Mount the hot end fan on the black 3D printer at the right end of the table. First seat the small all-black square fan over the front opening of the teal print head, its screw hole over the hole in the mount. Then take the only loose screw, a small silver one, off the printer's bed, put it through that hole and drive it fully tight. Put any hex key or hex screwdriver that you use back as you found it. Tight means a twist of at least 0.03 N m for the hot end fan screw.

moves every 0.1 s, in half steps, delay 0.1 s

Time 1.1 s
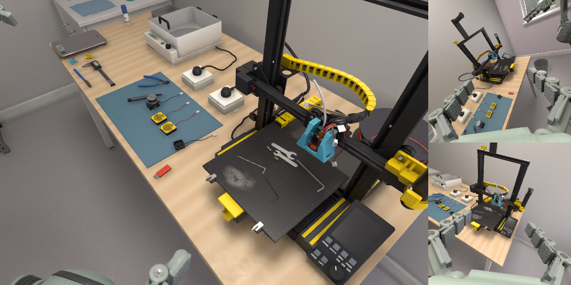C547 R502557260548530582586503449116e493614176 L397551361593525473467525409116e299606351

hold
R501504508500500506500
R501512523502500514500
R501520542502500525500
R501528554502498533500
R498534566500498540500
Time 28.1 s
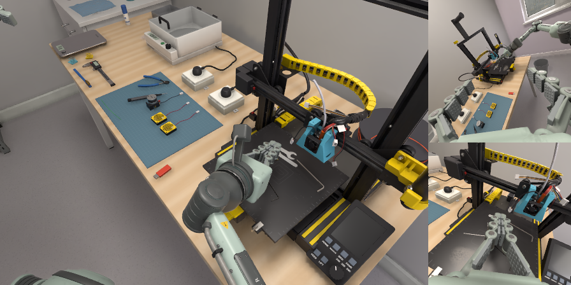C547 R524605340553539575582499442000e525587216 L397551361593525473467525409116e299606351

R495532525497474503500
R493532523497474503500
R494532521497478503500
R497530516496486501500
R497526509498492501500
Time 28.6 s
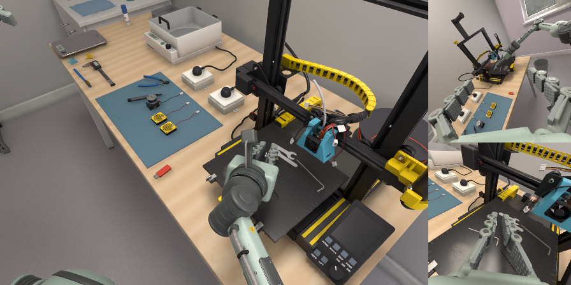C547 R523613346535543583592500461013e524586213 L397551361593525473467525409116e299606351

R497514505
hold
hold
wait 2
R500502500
R500504500500502500500
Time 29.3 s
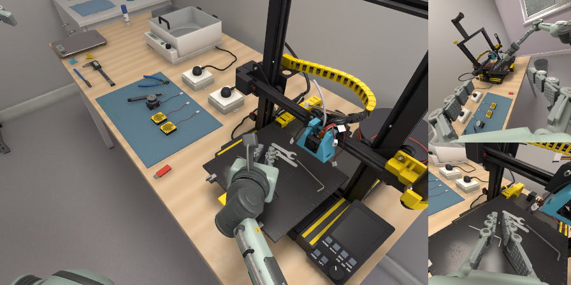C547 R522616348532544584594500465013e524587214 L397551361593525473467525409116e299606351

R500506500500504500500
R500508500
R500508500
R500506500
R500506500
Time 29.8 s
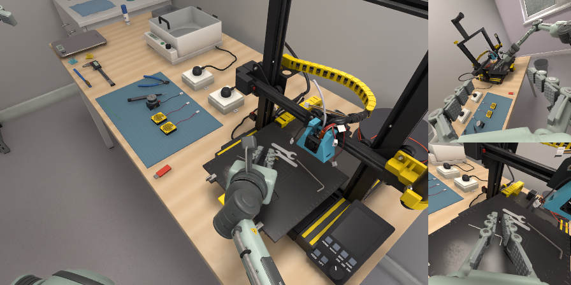C547 R522618348533544584593500463013e524587214 L397551361593525473467525409116e299606351

R500506500
R500508500498500501500
R500510500
R500500500500500500500
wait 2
R500502500498500501500
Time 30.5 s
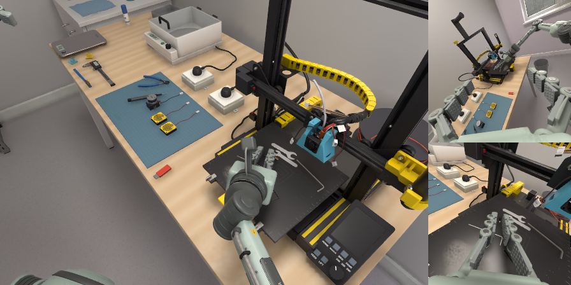C547 R522618348533543584593500463013e524587214 L397551361593525473467525409116e299606351

hold
hold
R499502498
R499502498498500501494
R499502498498500501487
hold
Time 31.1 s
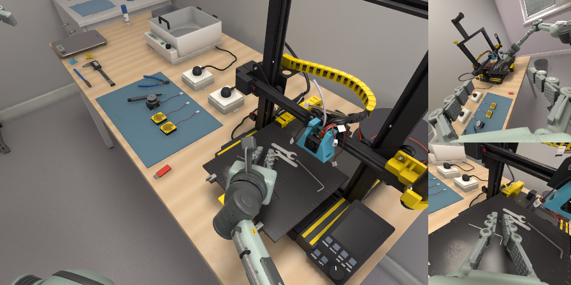C547 R522618347533544583593500463013e524587214 L397551361593525473467525409116e299606351

hold
hold
hold
hold
hold
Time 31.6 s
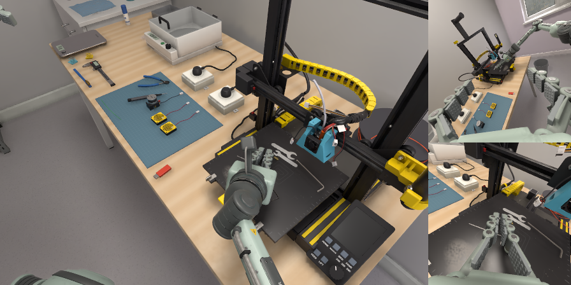C547 R522618347533544583593500463005e524587214 L397551361593525473467525409116e299606351

hold
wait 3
R501486496502504499500
R501470491502508499500
R503460484501516497500
R505460475503524497500
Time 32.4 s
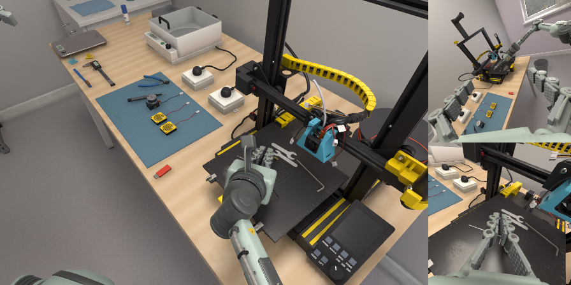C547 R522615346536543583592500460005e524587214 L397551361593525473467525409116e299606351

R509460468505528496500
R510460465505528496500
R512464465505528496500
R514466464505528496500
R515468468503526497500
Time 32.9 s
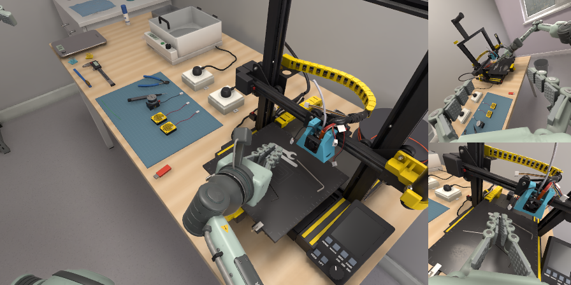C547 R525604337558538572578499437005e525587216 L397551361593525473467525409116e299606351

R516474472503524497500
R516480478503520497500
R512484484501514497500
R506490492500508500500
hold
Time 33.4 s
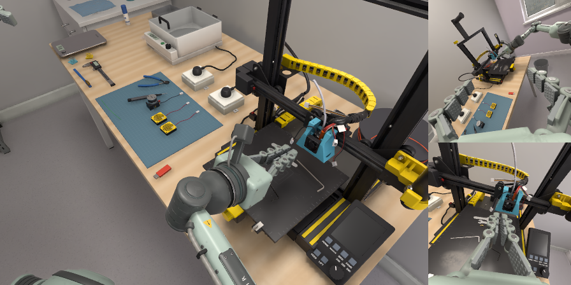C547 R528598330571535561566499425005e526588219 L397551361593525473467525409116e299606351

R502500499
hold
hold
hold
hold
R509488508499500498500
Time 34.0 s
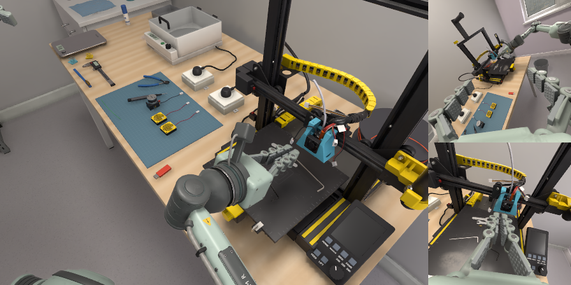C547 R529597330571536560565500424005e526588219 L397551361593525473467525409116e299606351

R517476513
R519474515
R517480513
R514488512
R514496510502500499500
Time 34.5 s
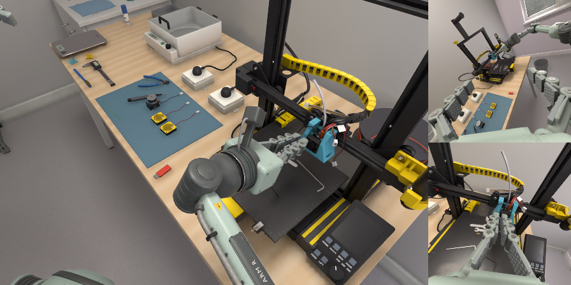C547 R533592333572535560565499424005e526589222 L397551361593525473467525409116e299606351

R508498506
hold
hold
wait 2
R503500501498500501500
R505502503
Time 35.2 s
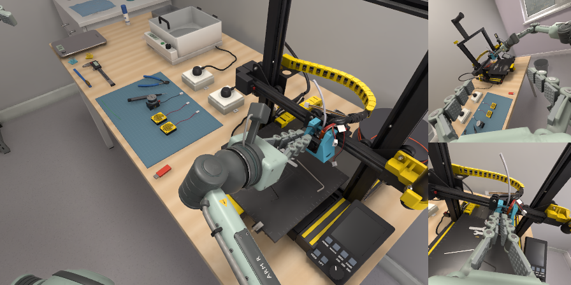C547 R535592334572535560565499424005e526589222 L397551361593525473467525409116e299606351

R505502503
R503500503
R503500503
R505500503
hold
R506500504
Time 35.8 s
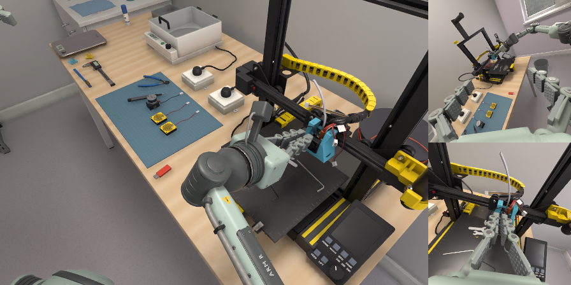C547 R535592335571536560565499424005e527589223 L397551361593525473467525409116e299606351

hold
hold
R503500503
R503500501
hold
R503498501
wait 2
R503500503
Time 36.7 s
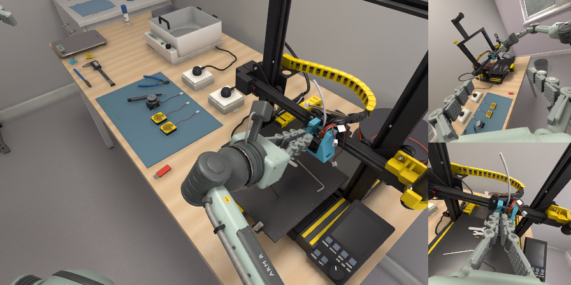C547 R535592335571536560565499424005e527589223 L397551361593525473467525409116e299606351

R506500504
hold
hold
hold
R501502502
R495500497
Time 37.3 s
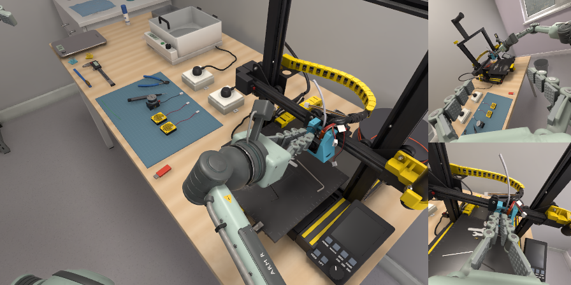C547 R536592335572535560565499424005e527589223 L397551361593525473467525409116e299606351

R495500497
hold
hold
R501500502
hold
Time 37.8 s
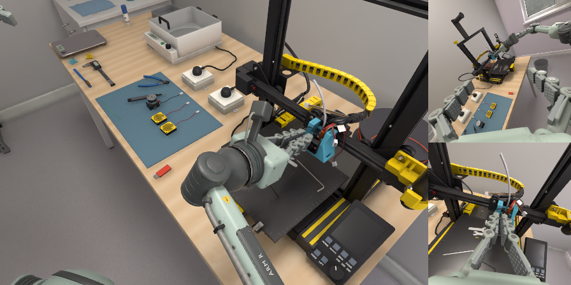C547 R535592335572535560565499424005e527589223 L397551361593525473467525409116e299606351

R501500502
R503500501
hold
hold
hold
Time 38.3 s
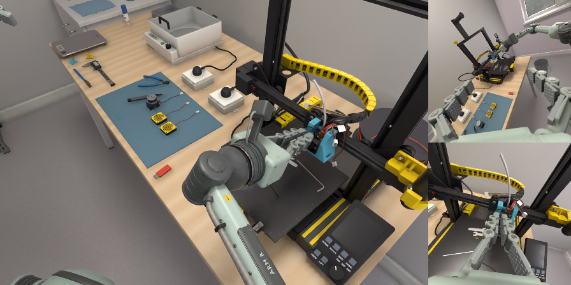C547 R536592335572535560565499424005e527589223 L397551361593525473467525409116e299606351

hold
hold
hold
hold
hold
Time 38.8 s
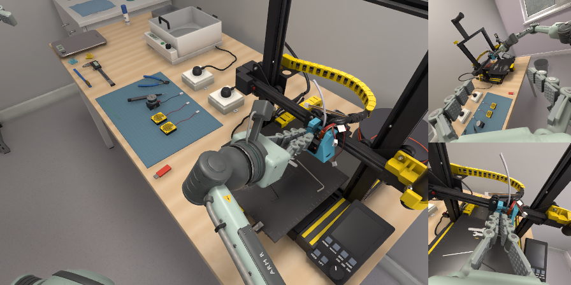C547 R536592335572535560565499424005e527589223 L397551361593525473467525409116e299606351

hold
hold
hold
R503500503
R506500504
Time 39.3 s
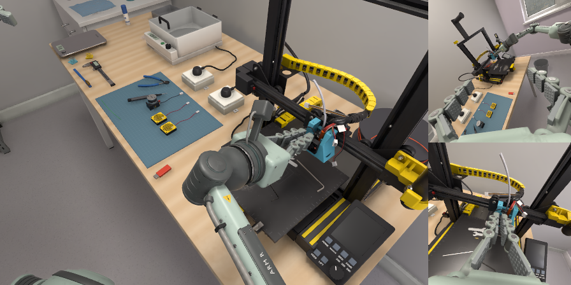C547 R536592335572535560565499424005e527589223 L397551361593525473467525409116e299606351

R506500504
R503500503
R503500503
R503500503
hold
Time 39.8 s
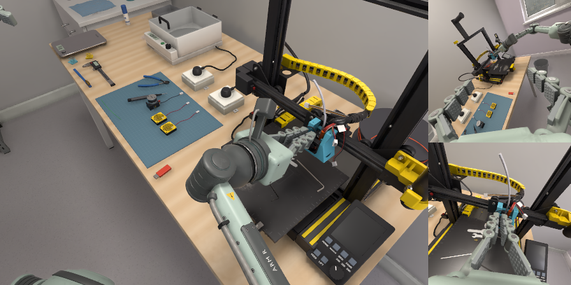C547 R537592336572535560565499424005e527589224 L397551361593525473467525409116e299606351

hold
hold
hold
hold
hold
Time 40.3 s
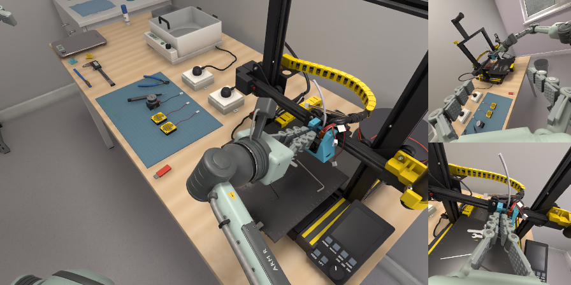C547 R537592336572536560565499424005e527589224 L397551361593525473467525409116e299606351

hold
R503500501500500500510
R503500501500500500507
hold
hold
hold
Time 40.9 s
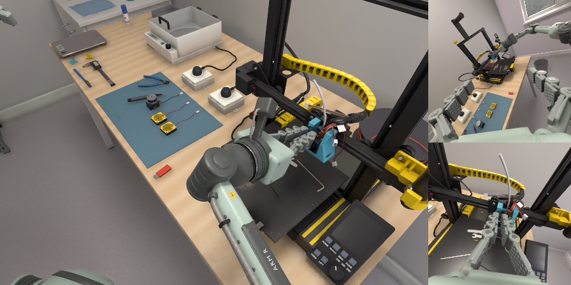C547 R537592336571536560565499424011e527589224 L397551361593525473467525409116e299606351

R503502501
hold
hold
hold
R499504498506502494500
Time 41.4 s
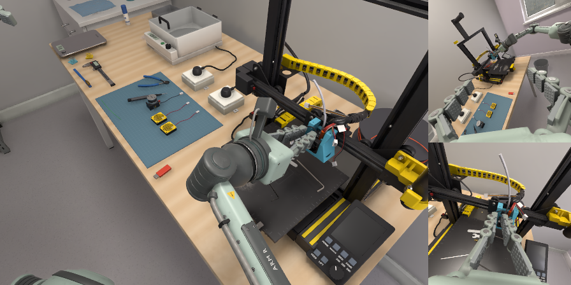C547 R537592336572536560565499424012e527589224 L397551361593525473467525409116e299606351

R494510494514502485500
R491514492518504477500
R494512494521506474500
R495512497521504474500
R495510497519504475500
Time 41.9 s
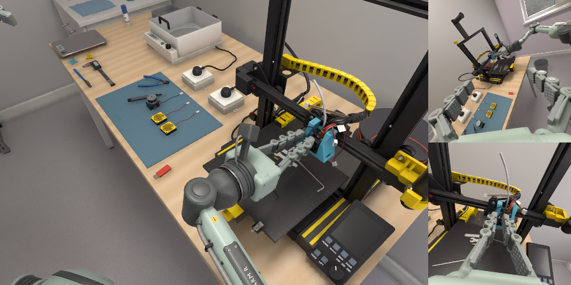C547 R536594335578513561562500421013e526590222 L397551361593525473467525409116e299606351

R495506497513502483500
hold
hold
hold
hold
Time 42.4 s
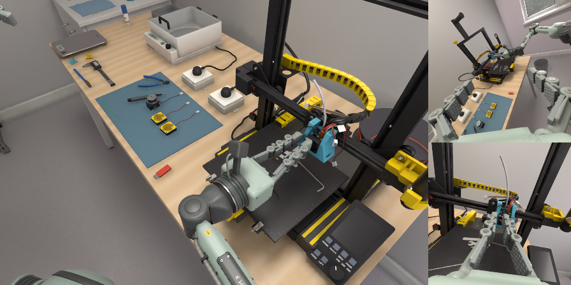C547 R535595335579500561561500421013e526591223 L397551361593525473467525409116e299606351

R503500501500502500500
R503500503
R503500503
R503498503
hold
R501500502
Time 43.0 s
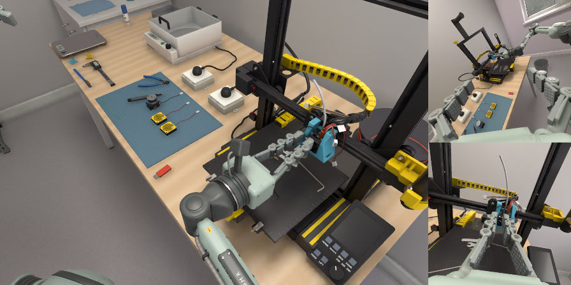C547 R536595335580500560560500420013e527591223 L397551361593525473467525409116e299606351

hold
hold
hold
R502500499500500500487
hold
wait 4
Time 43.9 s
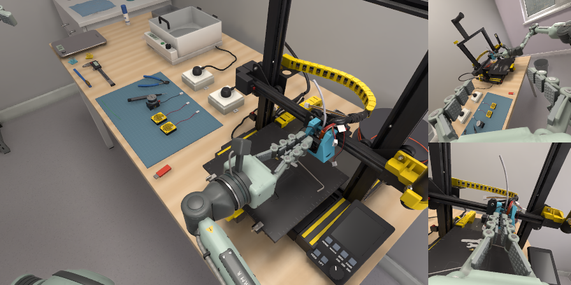C547 R536595335580500560560500420005e527591223 L397551361593525473467525409116e299606351

hold
hold
hold
hold
hold
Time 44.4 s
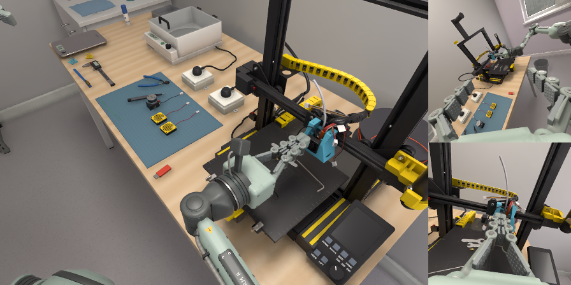C547 R536595335580500560560500420000e527591223 L397551361593525473467525409116e299606351

hold
hold
hold
R501502502500500500510
R501502502500500500507
